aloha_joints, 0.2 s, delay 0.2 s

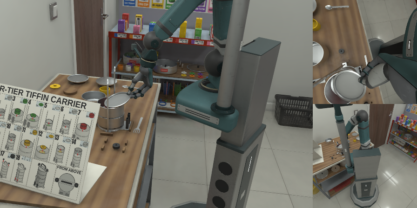R joints -47 -2 142 30 164, 307 258 1051, 36 63 -68, -28 -62 -73, 0, tips 16 38 124, 20 52 124, 5 50 126. Torso joints 701. Base. Camera -460 1215 1620, 50 -74 -45, -81 -58 6
[-0.823, -0.038, 2.487, 0.515, 2.868, 0.00, 0.016, 0.038, 0.124, 0.020, 0.052, 0.124, 0.005, 0.050, 0.126, 0.701, 0.000, 0.000, 0.000]

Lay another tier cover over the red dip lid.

[-0.823, -0.040, 2.503, 0.466, 2.868, 0.00, 0.017, 0.051, 0.119, 0.020, 0.045, 0.121, 0.005, 0.042, 0.121, 0.701, 0.000, 0.000, 0.000]
